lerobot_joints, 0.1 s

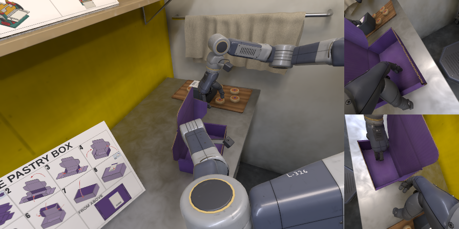R joints 33 70 -66 79 66 -96 -5, 517 -172 167, -31 -28 -91, 67 61 -42, 53, tips 15 13 125, 24 82 126, 6 80 125, -10 40 66, -21 39 60. L joints 30 80 -109 81 93 -50 -28, 477 76 30, -6 25 -97, -23 94 26, 91, tips 15 5 124, 23 -100 126, 6 -101 124, -10 -40 67, -21 -39 60. Torso joints 636. Base. Camera 295 493 640, 45 -65 -61, -87 -49 -12
{"right_j1.pos": 33.5, "right_j2.pos": 70.4, "right_j3.pos": -65.7, "right_j4.pos": 79.3, "right_j5.pos": 66.1, "right_j6.pos": -96.4, "right_j7.pos": -4.9, "right_grip.pos": 55, "right_thumb_x.pos": 15.2, "right_thumb_y.pos": 13.0, "right_thumb_z.pos": 124.6, "right_index_x.pos": 24.5, "right_index_y.pos": 81.6, "right_index_z.pos": 125.6, "right_middle_x.pos": 6.4, "right_middle_y.pos": 80.3, "right_middle_z.pos": 125.2, "right_ring_x.pos": -9.9, "right_ring_y.pos": 40.0, "right_ring_z.pos": 66.2, "right_little_x.pos": -21.4, "right_little_y.pos": 39.1, "right_little_z.pos": 60.0, "left_j1.pos": 29.9, "left_j2.pos": 79.5, "left_j3.pos": -108.7, "left_j4.pos": 80.6, "left_j5.pos": 92.9, "left_j6.pos": -50.0, "left_j7.pos": -28.0, "left_grip.pos": 95, "left_thumb_x.pos": 14.8, "left_thumb_y.pos": 5.1, "left_thumb_z.pos": 124.1, "left_index_x.pos": 23.2, "left_index_y.pos": -100.2, "left_index_z.pos": 125.7, "left_middle_x.pos": 6.2, "left_middle_y.pos": -101.5, "left_middle_z.pos": 124.1, "left_ring_x.pos": -10.1, "left_ring_y.pos": -40.5, "left_ring_z.pos": 66.6, "left_little_x.pos": -21.0, "left_little_y.pos": -39.2, "left_little_z.pos": 59.8, "t1.pos": 636.3, "forward.pos": 0.0, "left.pos": 0.0, "turn_left.pos": 0.0}

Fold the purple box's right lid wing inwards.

{"right_j1.pos": 33.2, "right_j2.pos": 70.6, "right_j3.pos": -65.6, "right_j4.pos": 78.9, "right_j5.pos": 66.3, "right_j6.pos": -96.4, "right_j7.pos": -5.2, "right_grip.pos": 55, "right_thumb_x.pos": 15.3, "right_thumb_y.pos": 12.9, "right_thumb_z.pos": 124.6, "right_index_x.pos": 24.5, "right_index_y.pos": 81.6, "right_index_z.pos": 124.6, "right_middle_x.pos": 6.4, "right_middle_y.pos": 80.0, "right_middle_z.pos": 125.2, "right_ring_x.pos": -10.0, "right_ring_y.pos": 40.0, "right_ring_z.pos": 66.2, "right_little_x.pos": -21.0, "right_little_y.pos": 38.4, "right_little_z.pos": 59.6, "left_j1.pos": 27.4, "left_j2.pos": 79.1, "left_j3.pos": -110.4, "left_j4.pos": 78.2, "left_j5.pos": 92.2, "left_j6.pos": -51.7, "left_j7.pos": -26.9, "left_grip.pos": 100, "left_thumb_x.pos": 15.2, "left_thumb_y.pos": 4.8, "left_thumb_z.pos": 124.4, "left_index_x.pos": 23.2, "left_index_y.pos": -104.2, "left_index_z.pos": 123.7, "left_middle_x.pos": 7.2, "left_middle_y.pos": -110.5, "left_middle_z.pos": 126.1, "left_ring_x.pos": -10.2, "left_ring_y.pos": -40.5, "left_ring_z.pos": 66.7, "left_little_x.pos": -20.6, "left_little_y.pos": -39.2, "left_little_z.pos": 59.9, "t1.pos": 635.1, "forward.pos": 0.0, "left.pos": -0.1, "turn_left.pos": 0.0}
